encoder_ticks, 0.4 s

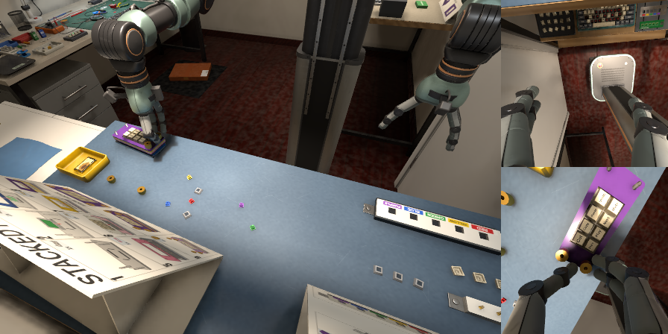R joints -8 23 101 23 -92 158, 378 -352 47, 0 0 -100, -90 -45 0, 21, tips 0 -18 145, 12 19 147, -12 21 147. L joints -46 12 132 9 -85 90, 173 263 62, -1 -1 -100, -13 -99 1, 126, tips 0 75 145, 12 -74 147, -12 -74 147. Torso joints 902. Base. Camera 749 74 471, -61 -27 -75, -37 93 -3
1962,2313,3197,2311,997,3844,21,0,-18,145,12,19,147,-12,21,147,1523,2183,3548,2146,1076,3076,126,0,75,145,12,-74,147,-12,-74,147,902,0,0,2048

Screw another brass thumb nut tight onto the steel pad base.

1960,2318,3209,2318,988,3596,20,0,-19,145,12,19,147,-12,18,147,1523,2182,3549,2146,1075,3075,126,0,75,145,12,-74,147,-12,-74,147,902,0,0,2048
